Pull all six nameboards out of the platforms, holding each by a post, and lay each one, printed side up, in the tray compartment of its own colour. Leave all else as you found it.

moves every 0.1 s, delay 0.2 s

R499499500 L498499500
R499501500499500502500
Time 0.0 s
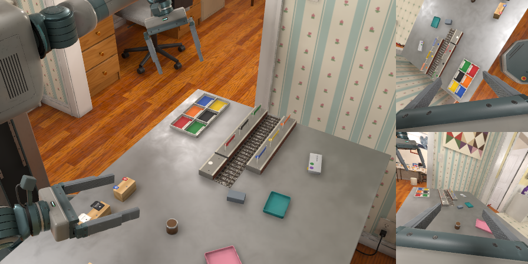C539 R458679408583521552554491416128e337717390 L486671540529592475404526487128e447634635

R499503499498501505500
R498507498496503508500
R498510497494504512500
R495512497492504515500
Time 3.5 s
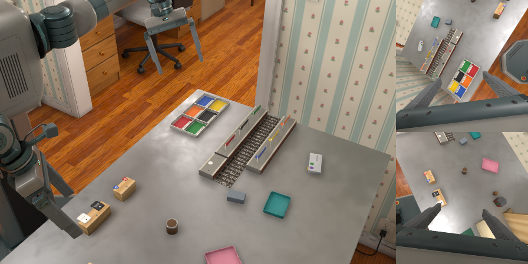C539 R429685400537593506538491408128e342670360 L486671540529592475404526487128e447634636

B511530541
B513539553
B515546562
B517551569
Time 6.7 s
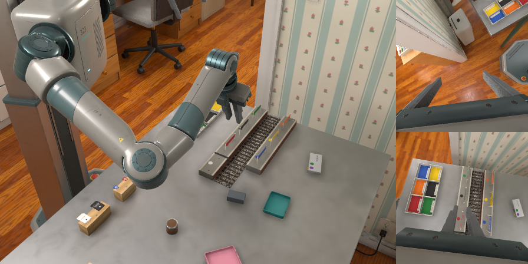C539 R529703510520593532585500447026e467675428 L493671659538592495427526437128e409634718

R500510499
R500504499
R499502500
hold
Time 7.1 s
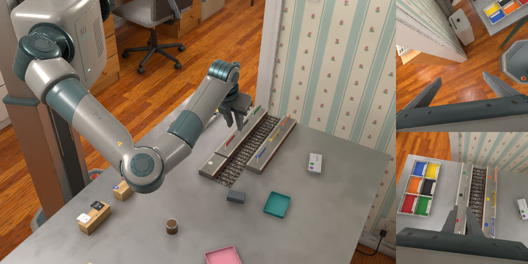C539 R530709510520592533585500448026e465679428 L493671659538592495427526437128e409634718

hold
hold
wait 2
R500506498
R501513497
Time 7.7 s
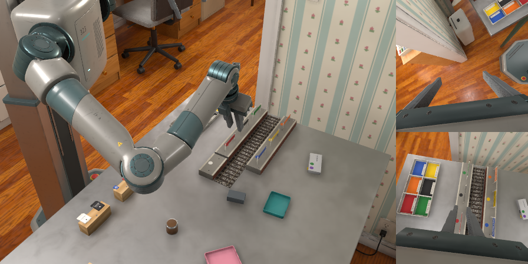C539 R530709510521592533585500448026e465679428 L493671659538592495427526437128e409634718

R500516496
R500513497501501500500
R500507499
R499504500
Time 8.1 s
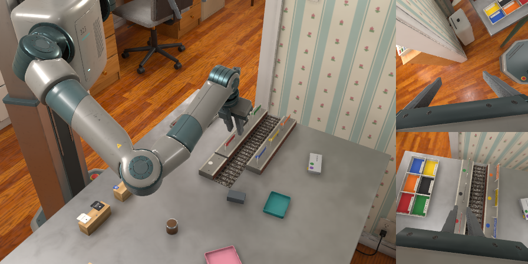C539 R531714509520592533585500448026e464681428 L493671659538592495427526437128e409634718

R499501500500500500500
hold
R499499499500500500493
hold
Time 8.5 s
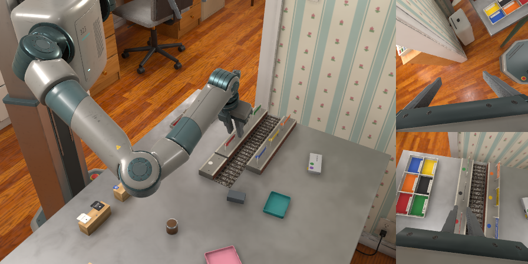C539 R531715509520592533585500447026e463682428 L493671659538592495427526437128e409634718

hold
R499499499500500500493
hold
R499499499500500500496
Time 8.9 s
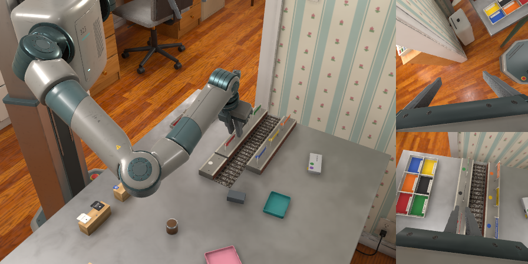C539 R531715509520592533585500447012e463682428 L493671659538592495427526437128e409634718

hold
R499499500500500500497
hold
hold
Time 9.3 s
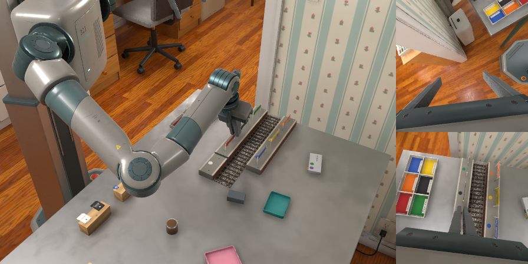C539 R531715509520592533585500447002e463682428 L493671659538592495427526437128e409634718

hold
R499498500498500501497
R500496501497500502500
R500493501496500502500
R500489501497500502504
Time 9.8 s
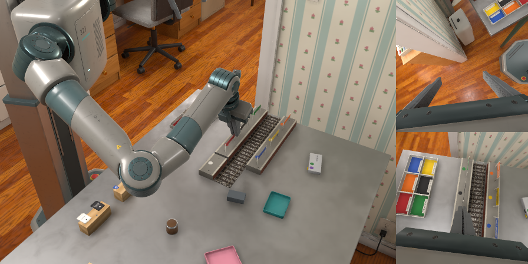C539 R531715509520593532585500447002e464682428 L493671659538592495427526437128e409634718

R499484500
R498479500500500501500
R493475503503500503500
R487474509505501506500
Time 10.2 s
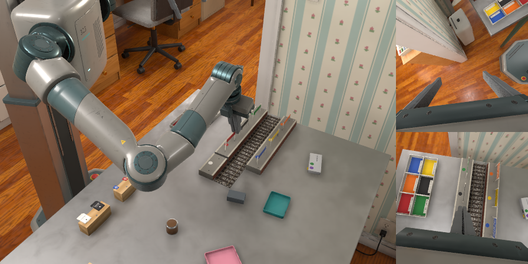C539 R531712510518594529585500447002e467679430 L493671659538592495427526437128e409634718

R480479517509503510500
R474484522511504513500
R470491526513504515500
R468495527514504516500
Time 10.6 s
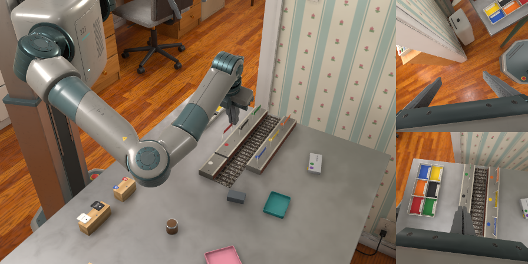C539 R527704514511593534583510445002e469676432 L493671659538592495427526437128e409634718

R468500527515504516500
R468503527515505516500
R468506527514505516500
R467507527514505516500
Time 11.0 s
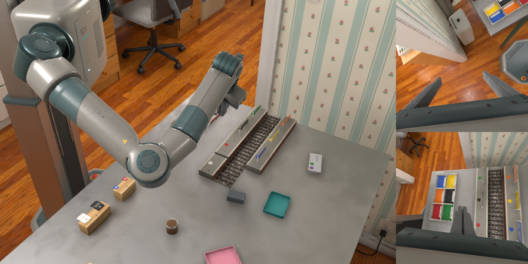C539 R516702523496587549576534445002e467682433 L493671659538592495427526437128e409634718

R468509527514504516500
R468512526514504516500
R470514524513504515500
R473515522512504513500
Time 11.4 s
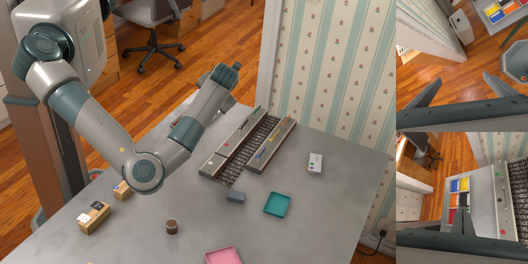C539 R505705532484576562564556448002e463692435 L493671659538592495427526437128e409634718

R478516518510503511500e480530508
R482516514508502508500
R488515509506502506500
R492513506
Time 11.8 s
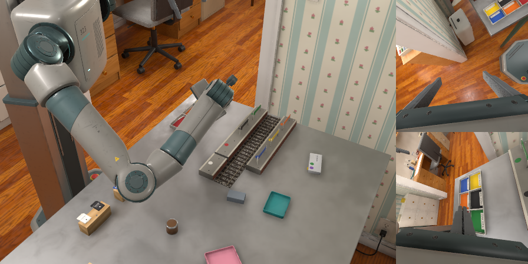C539 R497711539476564573552572454002e456702437 L493671659538592495427526437128e409634718

R496509502
R498505501
hold
hold
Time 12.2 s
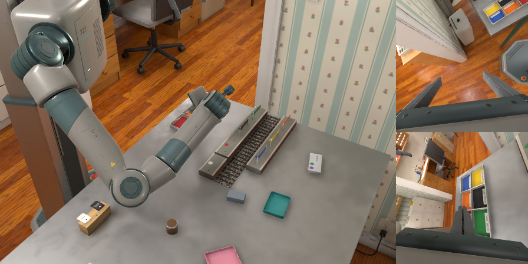C539 R494715541474560575549576456002e453705438 L493671659538592495427526437128e409634718

hold
R499505500
R499510500
R499512500
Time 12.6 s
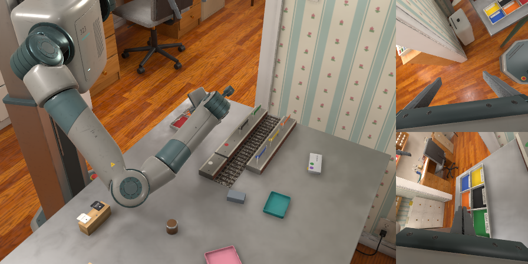C539 R495716542474561575549575456002e453705438 L493671659538592495427526437128e409634718

R499510500
hold
R498503500
R499501499
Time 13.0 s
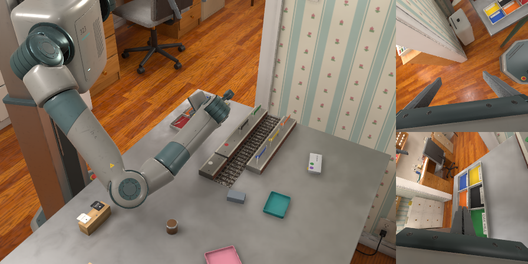C539 R495720542474560575549576456002e451707438 L493671659538592495427526437128e409634718

R499500499500500500510
R499500499500500500508
hold
hold
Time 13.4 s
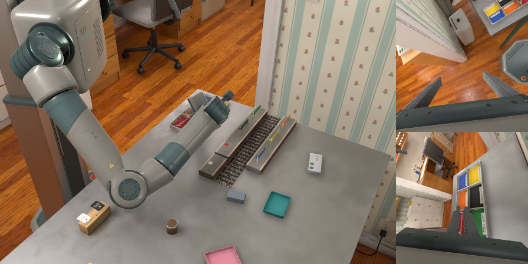C539 R494720542474560575549576456012e451707438 L493671659538592495427526437128e409634718

R499499499
R501497498
R503495496
R506490495
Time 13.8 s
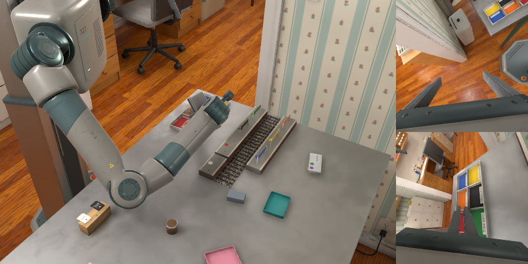C539 R494720542474561575549576456010e451707438 L493671659538592495427526437128e409634718

R509485493
R516479492498499497500
R524475490495498493516
R532474490492497489500
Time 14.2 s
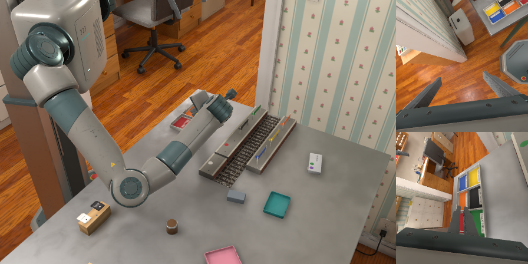C539 R497717540474561575549575456010e453705438 L493671659538592495427526437128e409634718

R538477489489497485500
R540481490487497483500
R540484490487496482500
R539486491487496482500
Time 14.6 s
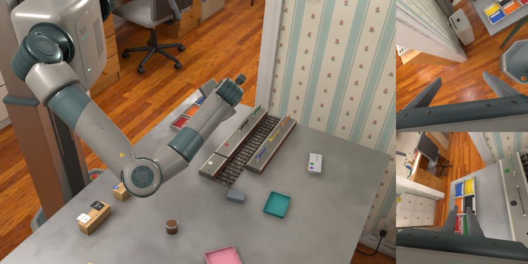C539 R508709537480570568560564451026e462696439 L493671659538592495427526437128e409634718

R539489490487496482500
R539491491487496482500
R539493491487496482500
R538496492487496482500
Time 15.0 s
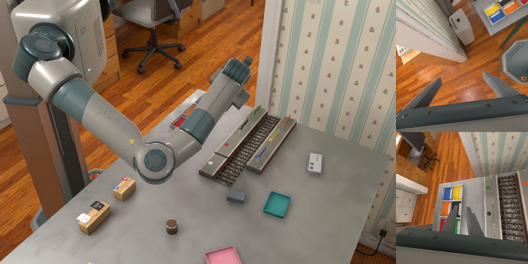C539 R522705534494583556573542447026e471685441 L493671659538592495427526437128e409634718

R537499491487497482500
R534503492488497483500
R529506493489497485500
R522510495492498489500e504500507
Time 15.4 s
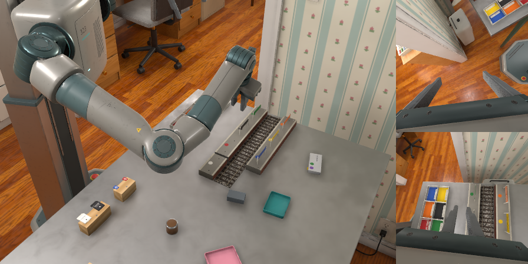C539 R537704532511590542583515446026e478676445 L493671659538592495427526437128e409634718

R515511496494499492500
R508511498497500495500
R504508499
hold
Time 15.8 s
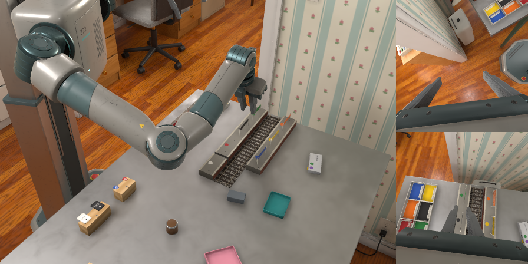C539 R543708531520592535585502447026e479676446 L493671659538592495427526437128e409634718

R499501499
R499500499
hold
hold
hold
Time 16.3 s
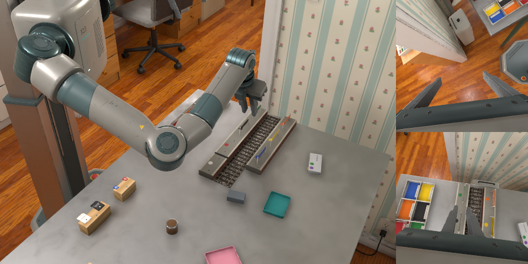C539 R544709531521591534585500447026e478677446 L493671659538592495427526437128e409634718

hold
R499506499
R499512499
R499515499
R499513499
R499508499
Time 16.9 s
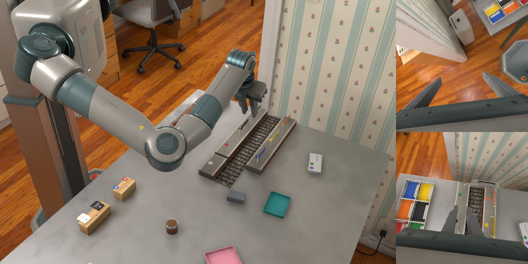C539 R544711530521591534585500447026e478678446 L493671659538592495427526437128e409634718

R499505499
hold
hold
hold
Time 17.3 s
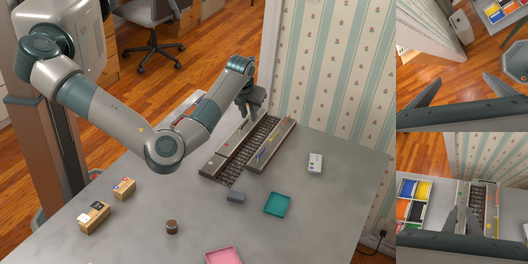C539 R544715530521591534585500447026e477680446 L493671659538592495427526437128e409634718

R499499499500500500493
hold
R499499499500500500493
hold
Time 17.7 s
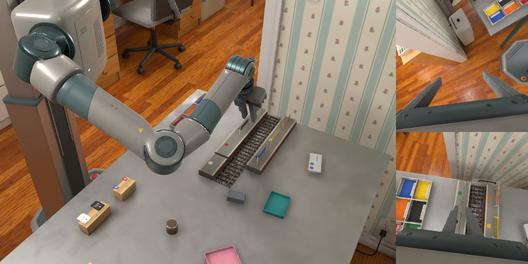C539 R544715530521591534585500447019e477680446 L493671659538592495427526437128e409634718

R499499500500500500496
hold
R499498500500500500497
hold
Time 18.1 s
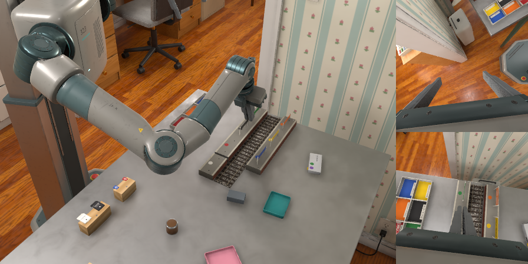C539 R544715530521592534585500447005e477680446 L493671659538592495427526437128e409634718

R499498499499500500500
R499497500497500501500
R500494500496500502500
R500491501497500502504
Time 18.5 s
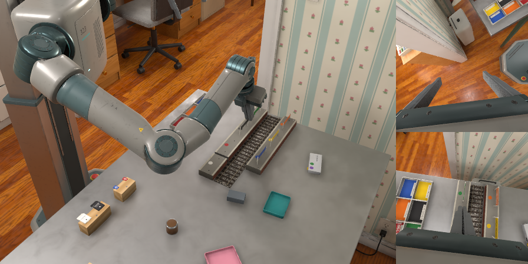C539 R544715530521592534585501447002e477680446 L493671659538592495427526437128e409634718

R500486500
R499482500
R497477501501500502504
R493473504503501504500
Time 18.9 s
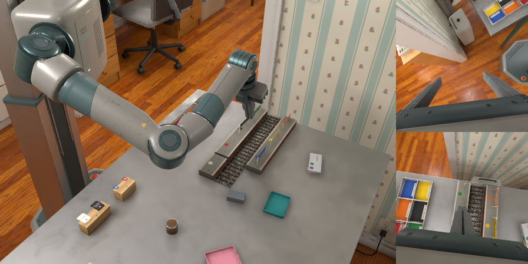C539 R545713531519593531585500447003e479677449 L493671659538592495427526437128e409634718

R487476508506502508500
R482481512510503512500
R478488515513504514504
R476494516514504516500
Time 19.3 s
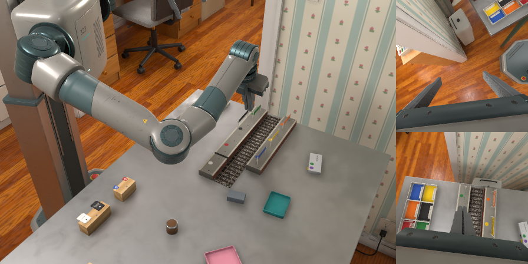C539 R542704533514593534584507446002e481673449 L493671659538592495427526437128e409634718

R476498516514504516500
R476501516514504516500
R476503517514504516500
R475506517514505516500
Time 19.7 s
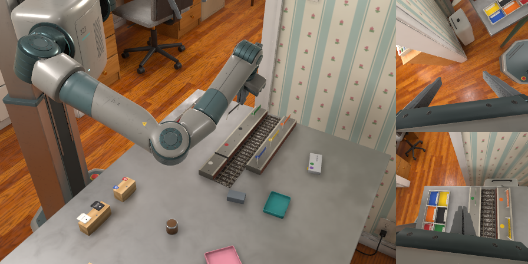C539 R534702538499588548577531445002e480678450 L493671659538592495427526437128e409634718

R476508516514505516500e487530506
R476511516514505516500
R477513515514504515500
R479515514513504514500
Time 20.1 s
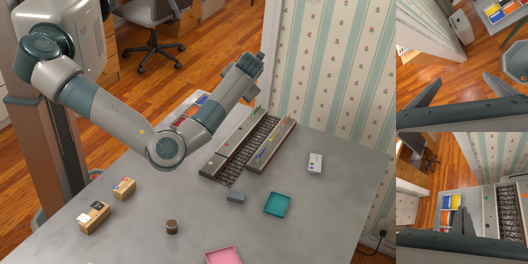C539 R526705544486577562566554447002e476688452 L493671659538592495427526437128e409634718

R482516512511503512500
R485516510509503510500
R488516507506502507500
R492514505504501504500
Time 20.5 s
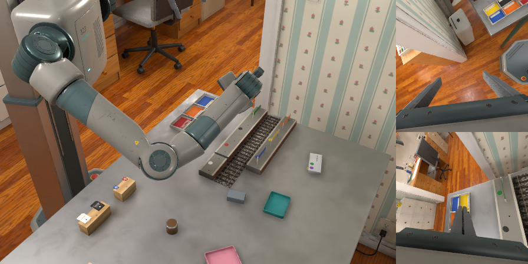C539 R520709548478566572555569453002e471695452 L493671659538592495427526437128e409634718

R495511502502501502500
R497507501
hold
R499501499
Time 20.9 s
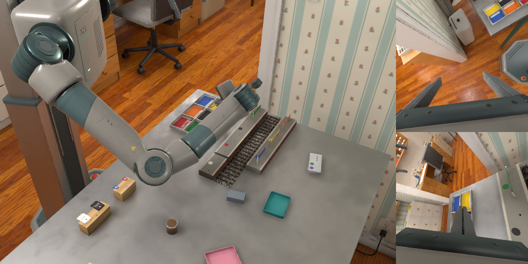C539 R517714550475560576549575456002e467701453 L493671659538592495427526437128e409634718

hold
hold
hold
R499499499500498500500
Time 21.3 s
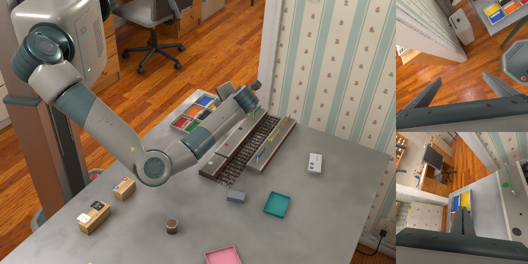C539 R517716550476560576549575456002e467701453 L493671659538592495427526437128e409634718

R499499500499495501500
R499498500497491502500
R499499501496487502500
R498499501495485502500
R498501501495485502500
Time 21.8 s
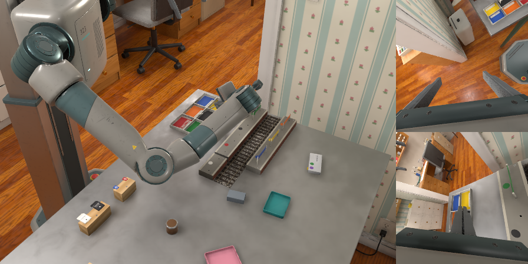C539 R517716550471561574550576458002e469700455 L493671659538592495427526437128e409634718

R498503500496489501500
R499506500
R499508499
R499508499
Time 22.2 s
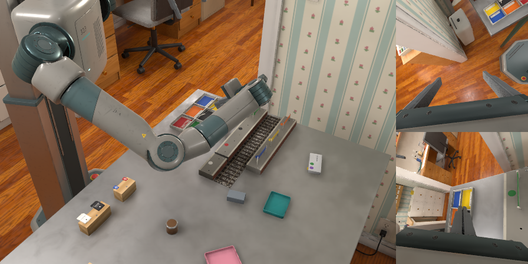C539 R517716551458563565555575462002e476694462 L493671659538593495427526437128e409634718

hold
R499503499
hold
R499500499500500500510
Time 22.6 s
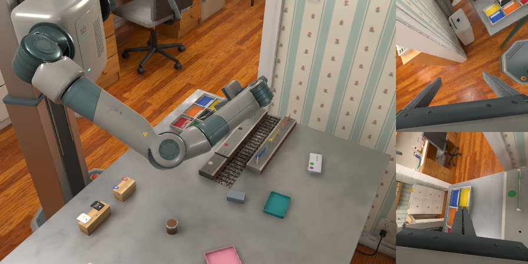C539 R517719551457564564555574463002e476694462 L493671659538592495427526437128e409634718

R499499500500500500508
hold
R499499500
R499499499
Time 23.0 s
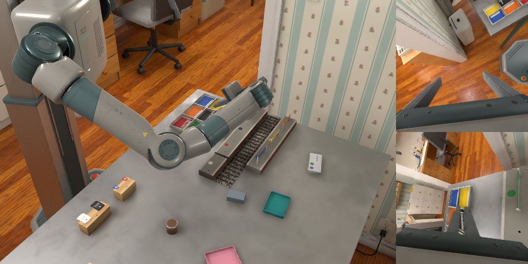C539 R517719551457564564555574463010e476694462 L493671659538592495427526437128e409634718

R501498498
R503495496
R506490495
R509484494
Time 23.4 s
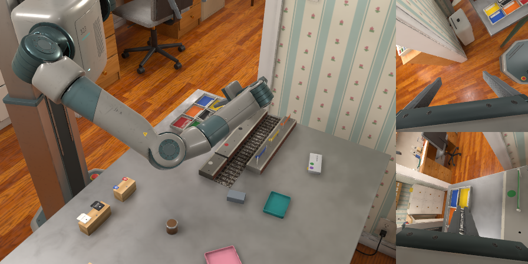C539 R517719551457564564555574463010e476694463 L493671659538592495427526437128e409634718

R514479494499500496500
R521475494497500492516
R526475496494501487500
R530477498492501483500
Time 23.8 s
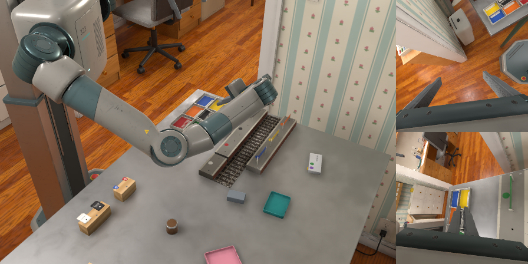C539 R522714549459565564557573462010e479688463 L493671659538592495427526437128e409634718

R532481500491501481500
R532484501491501480500
R532487501491501480500
R531489501491501480500e509483506
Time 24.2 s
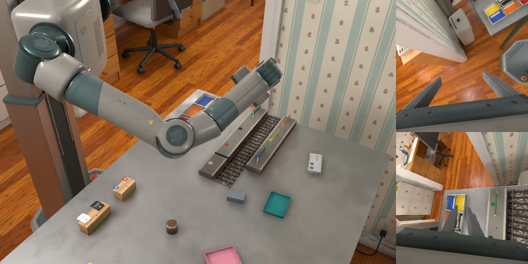C539 R531708549471576559567560457026e483681463 L493671659538592495427526437128e409634718

R530492502491500480500
R530494502491500480500
R530497503491501480500
R529499503491501480500
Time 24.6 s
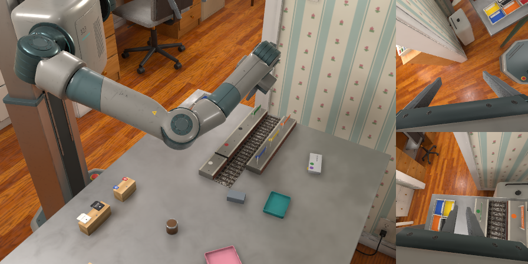C539 R543704550492587549580535451026e487673465 L493671659538593495427526437128e409634718

R526504503492501482500
R522506502493500484500
R517510501495501488500
R511512500496501491500
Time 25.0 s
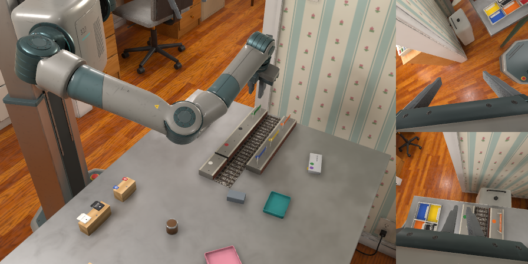C539 R553704551512591540585511448026e488671466 L493671659538592495427526437128e409634718

R506510500
R502507500499500497500
R500504499
hold
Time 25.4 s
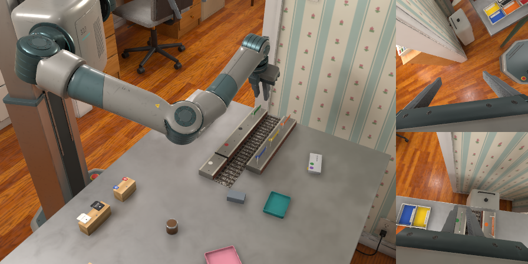C539 R557708552521591536585501447026e488672467 L493671659538592495427526437128e409634718

R499500499
hold
hold
hold
hold
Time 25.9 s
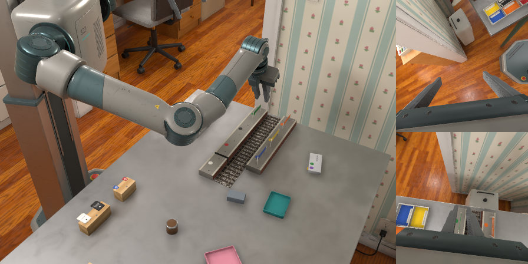C539 R557709552522591536585500447026e488673466 L493671659538592495427526437128e409634718

R499506499
R499512499
R499515499
R499513499
R499508499
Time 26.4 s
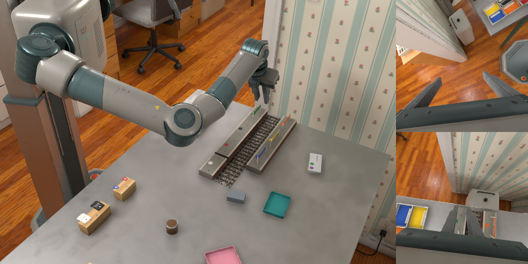C539 R557713552522591536585500447026e487674466 L493671659538592495427526437128e409634718

R499504499
hold
hold
R499499500500500500493
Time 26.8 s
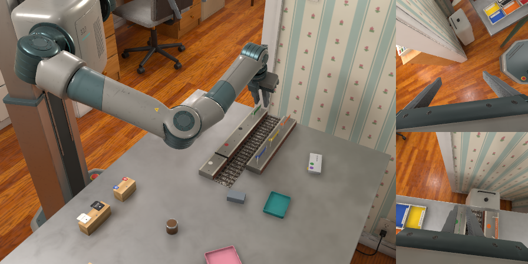C539 R557715552522591536585500447026e487675466 L493671659538592495427526437128e409634718

hold
hold
R499499499500500500493
hold
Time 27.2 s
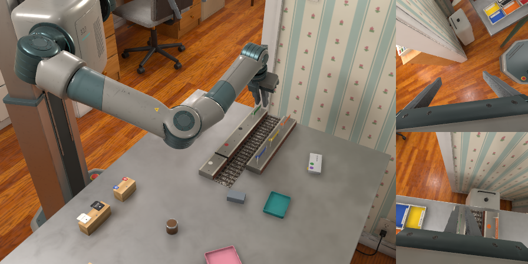C539 R557715552522591536585500447019e487675467 L493671659538592495427526437128e409634718

R499499499500500500496
hold
R499499499500500500497
hold
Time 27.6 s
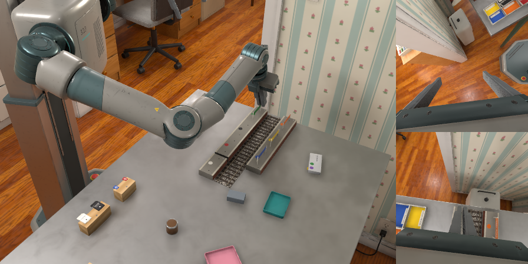C539 R557715552522591536585500447006e487675467 L493671659538592495427526437128e409634718

hold
R499498500
R499497500498500501500
R500494501496500502500
R500490501
R500486500
